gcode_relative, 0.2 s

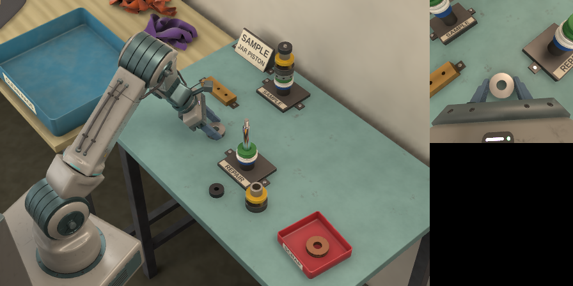R 603 -50 21, 35 -46 -81, -80 -59 -1, 53. Camera -535 -871 1455, 55 40 -73, 55 -83 -4

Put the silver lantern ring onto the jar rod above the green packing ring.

G91 G1 X0.3 Y0.0 Z2.4 A0.0 B0.0 C0.0 S43.2
